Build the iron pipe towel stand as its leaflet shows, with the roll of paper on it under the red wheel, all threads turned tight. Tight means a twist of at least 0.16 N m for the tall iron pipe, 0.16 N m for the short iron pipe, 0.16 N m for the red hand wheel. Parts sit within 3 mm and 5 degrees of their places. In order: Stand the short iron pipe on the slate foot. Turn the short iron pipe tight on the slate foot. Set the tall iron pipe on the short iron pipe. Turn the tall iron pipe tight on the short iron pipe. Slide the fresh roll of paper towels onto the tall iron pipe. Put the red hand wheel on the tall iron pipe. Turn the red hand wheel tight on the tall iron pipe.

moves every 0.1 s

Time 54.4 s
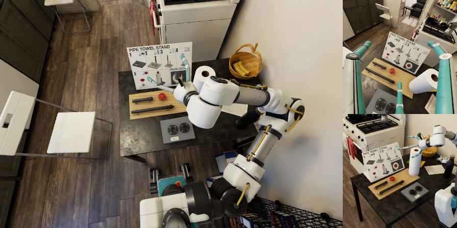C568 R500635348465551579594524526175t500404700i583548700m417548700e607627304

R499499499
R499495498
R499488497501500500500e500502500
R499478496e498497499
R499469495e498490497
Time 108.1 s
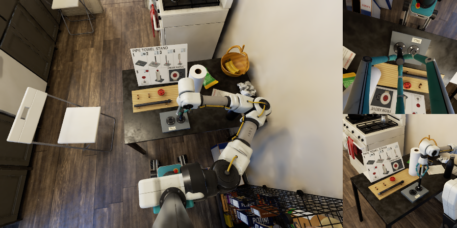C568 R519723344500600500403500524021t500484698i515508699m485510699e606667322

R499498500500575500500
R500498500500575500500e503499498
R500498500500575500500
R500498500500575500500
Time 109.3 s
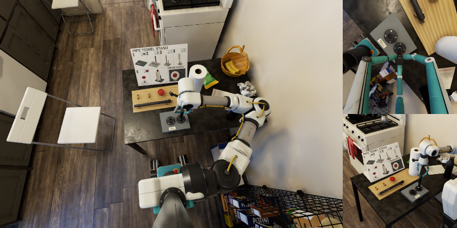C568 R519723344500600500585500553021t500483698i513509699m484509699e606668322

hold
Ri467483483m534478483
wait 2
R500498498500499500500t500513496i483491493m518489493
R500498498500495500500t500501500i500500501m500500501
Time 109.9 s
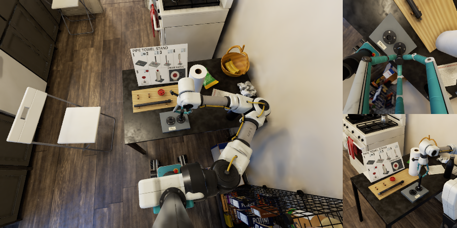C568 R519723344500600500588500548022t500482698i513509699m484508699e606668322

R500498498500483500500t500499500i501501500m499500500
R500499498500468500500t500499500i501501500m499501500
R500499499500450500500t500499499i501501499m499501499e504497498
R499499499500436500500t500498500m498502500
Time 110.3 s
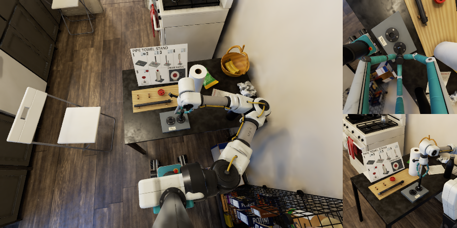C568 R519723344500600500570500571027t500480699i516511699m482509700e606667322

R499499499500427500500t500498500i502501500
R499499499500424500500
R499499499500423500500t500501500i501500500
R499499499500422500500t500501500i502501500m498501500e502498499
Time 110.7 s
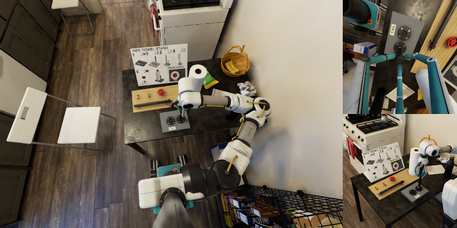C568 R519723344500600500495500600031t500478699i518511699m481511700e606667322

R498499499500422500500t500500501
R499499499500422500500t500499500
R499498499500423500500t500499500i501500500
R499498499500423500500t500499500
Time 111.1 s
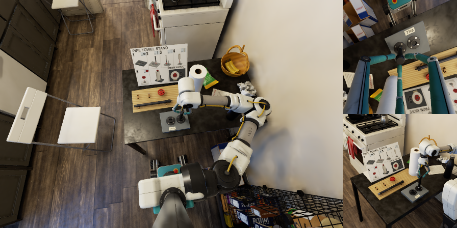C568 R519723344500600500420500560033t500478699i519512699m479512700e606666322

R499498499501423500500i501500500m501500499e503498498
R499499499501422500500
R499499499501422500500t500499500
R499499498500422500500
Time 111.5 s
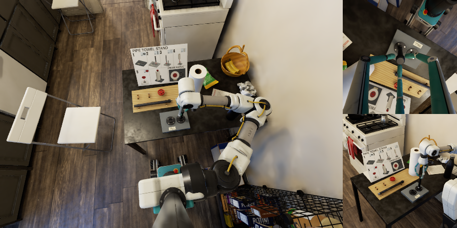C568 R519723345500600500403500477034t500477699i520512699m480511699e606666322

R499499498500422500500
R499499499500423500500e503498498
R499499499500423500500
R499499499500423500500
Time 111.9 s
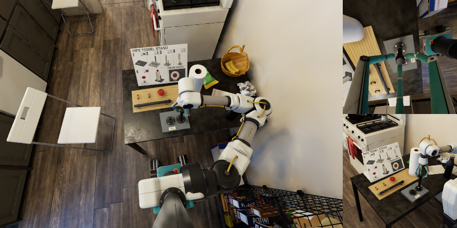C568 R518723344500600500455500411034t500476699i520512699m480511699e606666322

R499499499500422500500
R499499499501422500500
R500499499501422500500e503498498
R500499498501424500500
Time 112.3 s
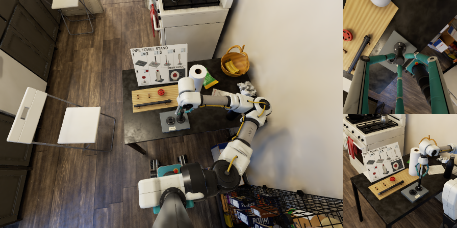C568 R518723344500600500540500408034t500476699i520512699m480511699e606666322

R500499499500432500500
R499499499500444500500
R499498499500464500500
hold
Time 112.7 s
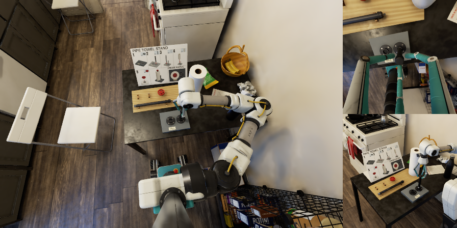C568 R519723344500600500589500454034t500476699i520512699m480511699e606665322

hold
R499499499500498500500
hold
hold
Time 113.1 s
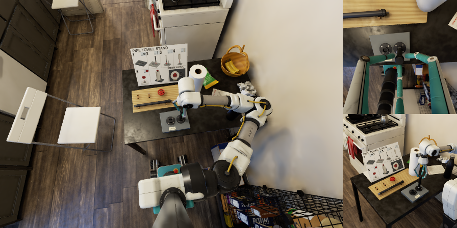C568 R519723344500600500591500459034t500476699i520512699m480511699e606665322

hold
R499499499500501500500t500504500i496497500m503498500
hold
R499499499500502500500t500504500m503498500
R499499499500503500500t500504500i496498500m503498500
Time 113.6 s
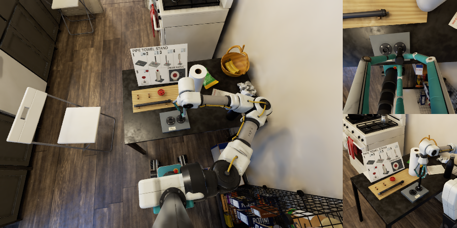C568 R519723344500600499591500458027t500480699i517510699m482510699e606665322

R499499499501506500500t500504500i496498500m499501500
R499499499501511500500t500500501i499500500m500501500
R500499498500526500500t500509497i488493496m513492496
R500499498500544500500t500518493i478487490m523486491
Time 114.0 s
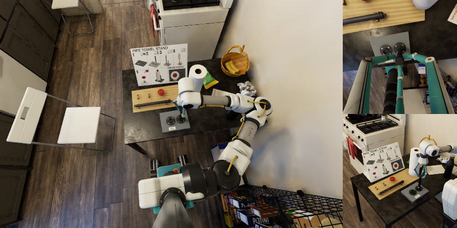C568 R519723344499600500585501448025t500482700i515509700m483511699e606666322

R499499498500560500500t500516493i479489491m520487492e502499498
R499499499500569499500t500519493i476488490m522486491
R499499499500573500500
R499499499500574500500i475487489m523485490
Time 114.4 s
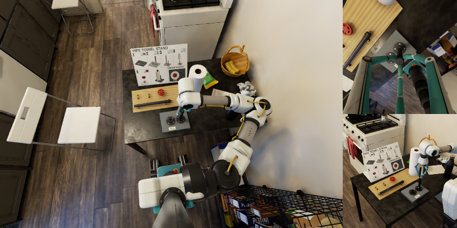C568 R519723344500600500530500405022t500483698i515508699m485510699e606666322

R499498499500575500500t500520493i473485488m525483489
R499498499500575500500t500521493e502499499
R499498499500575500500t500523491i469483485m528481486
R499498500500575500500t500525490i467482484m531479485
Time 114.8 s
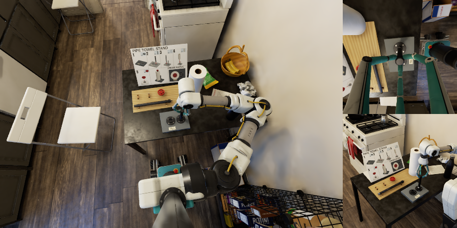C568 R519723344500600500449500414022t500483698i515508699m485510699e606666322

R499499500500575500500
R499499500500575499500
R499498500500575499500
R499498500500576499500e501499499
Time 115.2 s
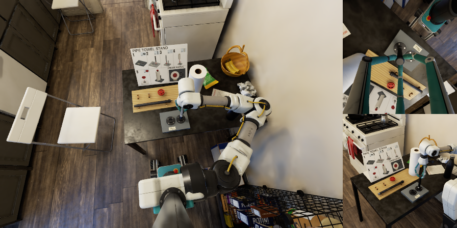C568 R519723344500600500402500481021t500484698i515508699m485511699e606667322

R499498500500576500500
R499498500500576500500i466482483m529478485
R500498500500575500500
R500498500500575500500
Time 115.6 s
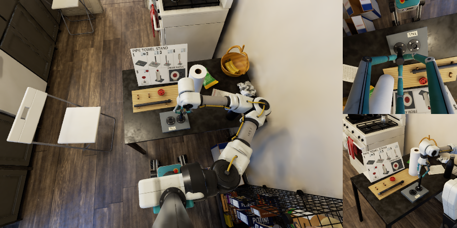C568 R518724344500600499421500561021t500483698i515508699m485510699e606667322

R500498500500575499500e503499499
R500498500500575499500
R500498500500575499500
R500498500500575500500
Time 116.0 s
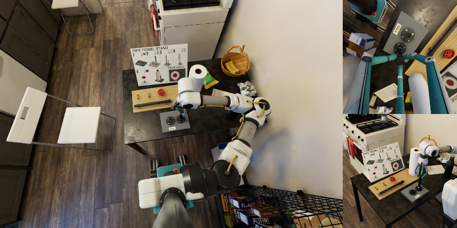C568 R519723344500600499493501600021t500483698i515508699m485510699e606667322

R500498500500576500500
R501498499500574500500
R500498499500566499500
R500498499500554499500e503498498
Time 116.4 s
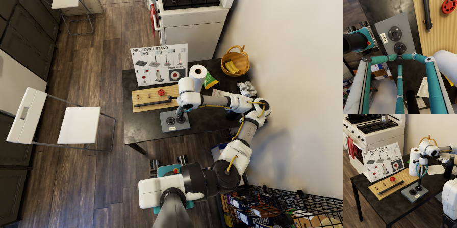C568 R519723344500600499569501572021t500483698i514507699m485509699e606668322

R500498499500535500500
R500498499500519500500
hold
hold
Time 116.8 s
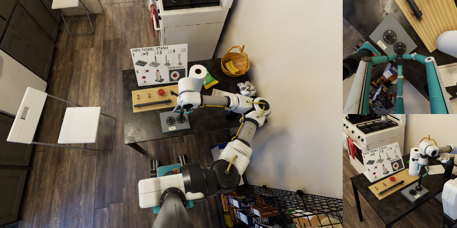C568 R519724345500600499588501547021t500483698i514507699m485509699e606667322

hold
hold
R500498498500498500500t500513496i483491493m515489494
R500498498500495500500t500501500i500500501m500500501
R500498498500483500500t500499500i501500500m499500500
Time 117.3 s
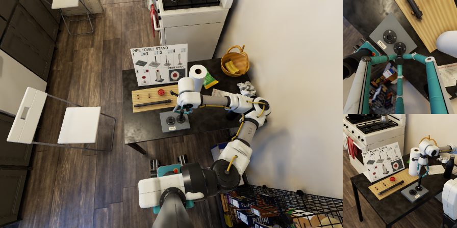C568 R519724345500600499587501550024t500481699i516508699m484509699e606667322

R500498498500468500500t500499500i501501500m499501500
R499499499500449500500t500499499i501501499m499501499
R499499499500435500500t500499499m498502499
R499499499500427500500m498501500
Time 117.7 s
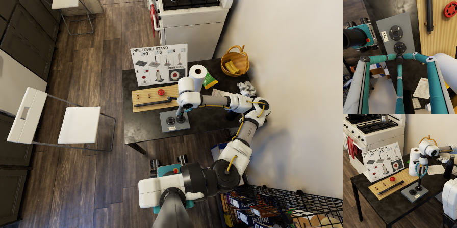C568 R519724345500600499547501588028t500479698i517510699m482511698e606667322

R499499499500424500500t500499500
R499499499500423500500e503497499
R499499499500423500500t500501500
R499499499500422500500
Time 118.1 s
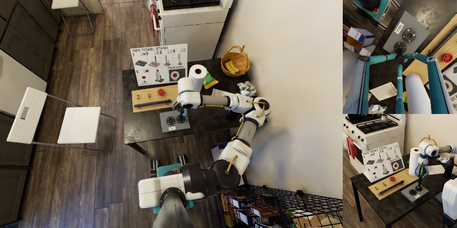C568 R519724345500600500463501593030t500479698i518510699m481511699e606667322

R499499498500422501500i500499500
R499499498500422501500
R499499499500423500500
R499498499501423500500e502497499
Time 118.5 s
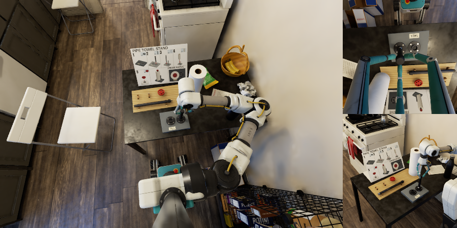C568 R519724344500600500405500531029t500480698i518510699m481511699e606667322

R499499499501423500500
R499499499500422500500
R500499499500422500500
R499499499500422500500
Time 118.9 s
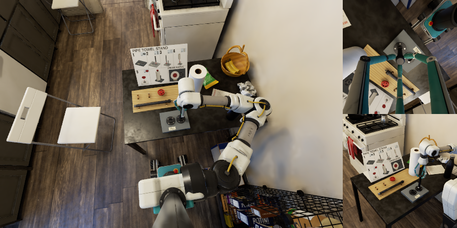C568 R519723344500600500415500447029t500480698i518510699m481511699e606666322

R499499499500422500500e503498498
R499499499501423500500
R499498499501423500500
R499499499501423500500t500500501i501501500
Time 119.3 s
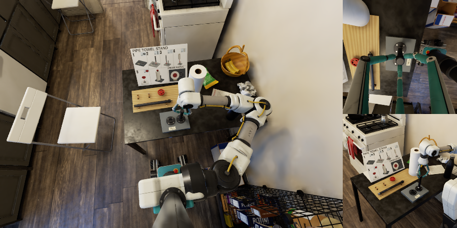C568 R519723345500600500486500401029t500480698i518509699m481511699e606666322

R500499499500422500500
R499499499500422500500t500499500i502501500
R499499499500424500500t500498500i501501500m499501500e504497498
R499499498500432500500i501501500
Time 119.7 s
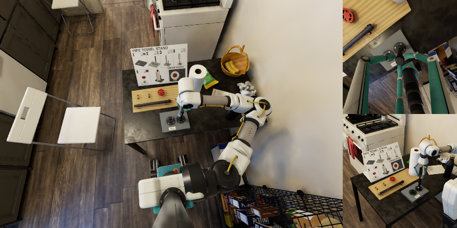C568 R518723344500600500567500426032t500478699i520511699m481511699e606666322

R499499499501444500500t500498501m499501501
R499499499500464500500
R499498499500481500500
hold
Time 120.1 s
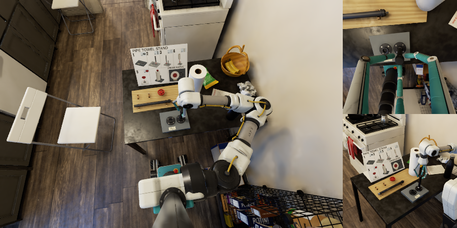C568 R519724344500600499591500458034t500476699i520511699m480512700e606665322

hold
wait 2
R499499499501501500500t500505500i496498501m505497500
hold
R500499499500502500500t500505500i496498500m505497500
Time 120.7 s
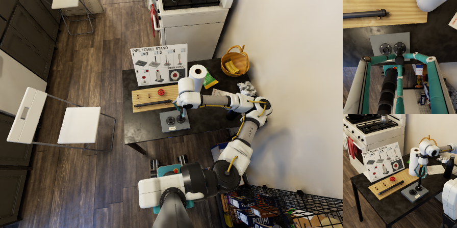C568 R519723344500600500591500459027t500480699i517510700m483510700e606665322

R500499499500503500500t500505500i495497500m501499500
R499499499500506500500t500500499i495497500
R499499499500511500500t500502499i498499499m503498499
R499499499500526500500t500512496i486492494m517490494
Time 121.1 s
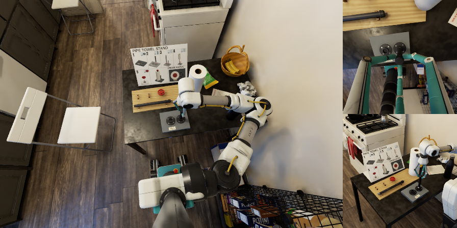C568 R519723344500600500588500453025t500480699i516508700m483510700e606665322

R499499499500544500500t500521493i476487489m526484489
R499499499500560500500i475488489m526483488
R499499499500569500500t500520493i474488489m525481488
R499499499500573500500e502499498
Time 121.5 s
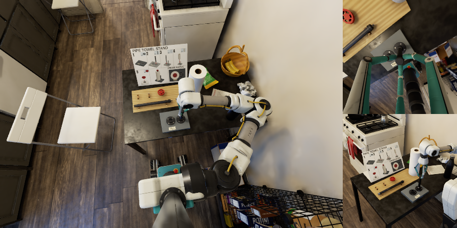C568 R519723344499600500549500413022t500483699i515507699m485511700e606666322

R499499499500574499500
R499499499500575499500t500520493i473487488m526479487
R499499499500575499500t500521492i471486487m527478486
R499499499500575500500t500524491i468485485m530476484
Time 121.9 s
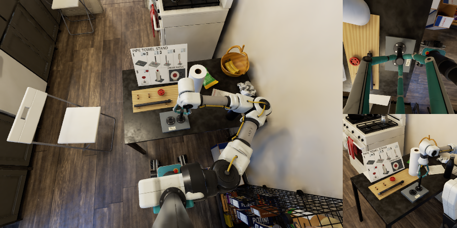C568 R519724345500600500468500405022t500483698i515508699m485511700e606666322

R499499499500575500500t500526490i465483483m533474482
R499499500500575500500e504499498
R499499500500575500500i465484483
R499499500500575500500m532474482
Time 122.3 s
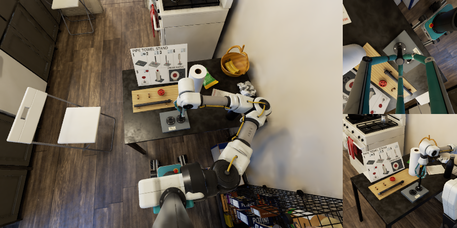C568 R519724344500600500408500461021t500484698i515508699m486511699e606666322

R499499500500576499500
R499499500500576499500
R499499500500576499500
R500499500500575500500m531473482
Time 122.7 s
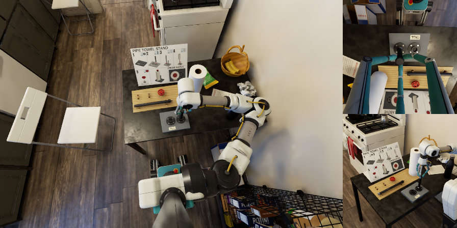C568 R519724344500600500410500544021t500483698i515507699m486511699e606667323

R500499500500575500500e503499498
R500499500500575500500
R500499500500575500500i464485483
R500499500500575500500
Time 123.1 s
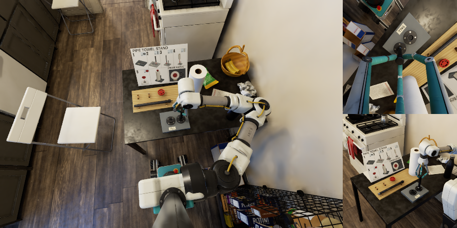C568 R519724344500600499473500596021t500483698i514507699m485510699e606667322

R501499500500575500500
R501499500500576499500
R501499499500574499500e503499498
R501499499500566499500
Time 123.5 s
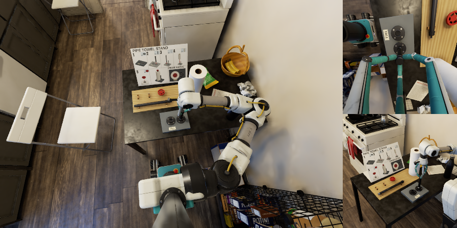C568 R519724344500600500554500584021t500483698i514507699m484509699e606668322

R501499499500554500500
R501499499500535500500
R500499499500519500500
hold
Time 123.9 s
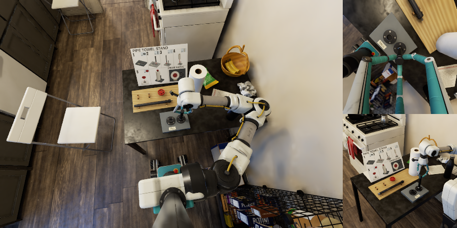C568 R519724345500600500587501549021t500483698i514507699m484509699e606667322

hold
hold
hold
R500498498500498500500t500513496i482493493m517487493
R500498498500495500500t500501500i500500501m500500501
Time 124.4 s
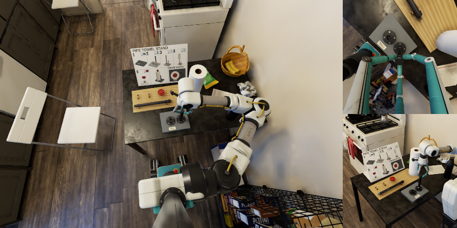C568 R519724344500600500588500548022t500482699i514508699m484509700e606667322

R500499498500483500500t500499500i501500500m499500500
R500499498500468500500t500499500i501501500m499500500
R500499498500449500500t500499499i501501499m499501499
R500499499500435500500t500498499i501501499m498502499
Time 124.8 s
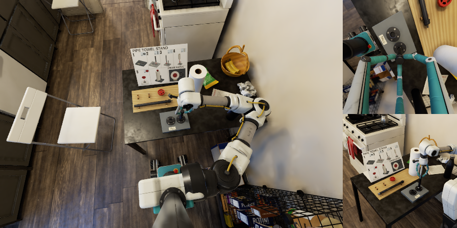C568 R519724344500600499564501577027t500479699i516510699m482510700e606668322

R499499499500427500500t500498500i502500500m497502500e502498499
R499499499500424500500t500498500i502500500
R498499499500423500500t500500501i501500500
R499499499500423500500t500502500
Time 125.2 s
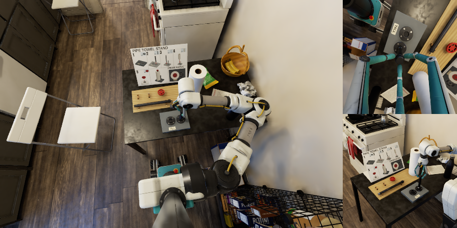C568 R519724344500600499484501599032t500478699i518510699m480511700e606667322

R499499499500422500500t500502500
R499499499500422500500t500499500i502501500e504498498
R499498498500422500500t500499500
R499498499500423500500
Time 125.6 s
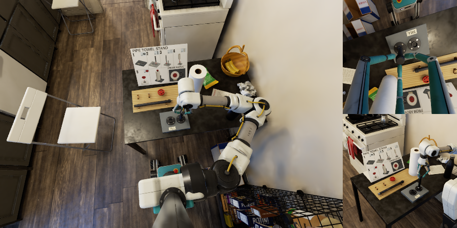C568 R519724344500600500414500551033t500478699i520511699m480511700e606667322

R499498499500423500500t500499500
R499499499500423500500
R499499499500422500500t500499501i500501500e504498498
R499499498500422500500
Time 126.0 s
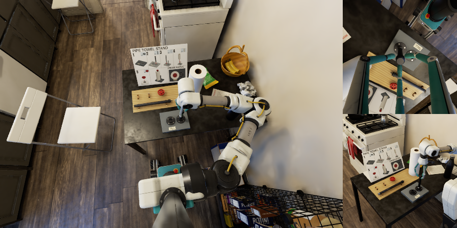C568 R519724344500600500406500467034t500477699i520512699m480511700e606667322

R499499499500422500500
R499499499500422500500
R499499499500423500500
R499499499500423500500e504497498
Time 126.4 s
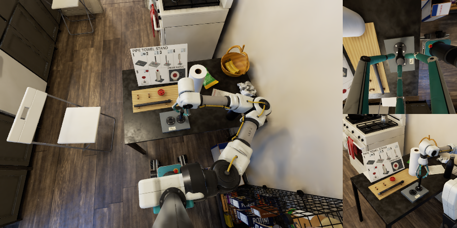C568 R519724344500600500465500406034t500477700i520512699m480511700e606666322

R499499498500423500500
R499499499500422500500
R500499499500422501500
R500499499500424501500
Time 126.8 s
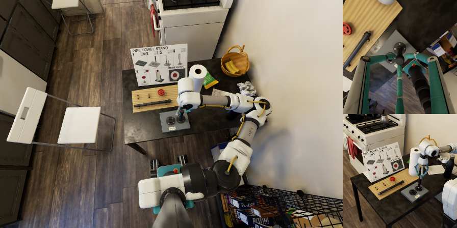C568 R519724344500600499550500413034t500477700i520512699m480511700e606665322

R500499499500432501500
R499499498501444500500
R499499499501464500500
R499499499501481500500
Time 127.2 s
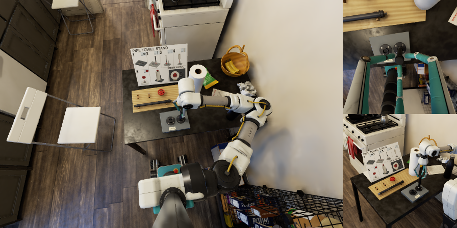C568 R519724344500600500590500456034t500477700i520512699m480511700e606666322

hold
hold
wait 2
R499499499500501500500t500506500i496497500m505498500
hold
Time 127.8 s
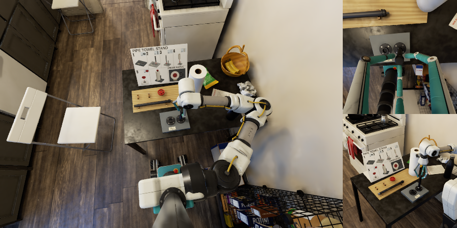C568 R519724344499600500591501459032t500478700i519512699m480511700e606666322

R499498499500502500500t500506500m505497500
R499498498500503500500t500501499i496498500m500500499
R499499499500505500500i496498500
R499499499500510500500i500500501
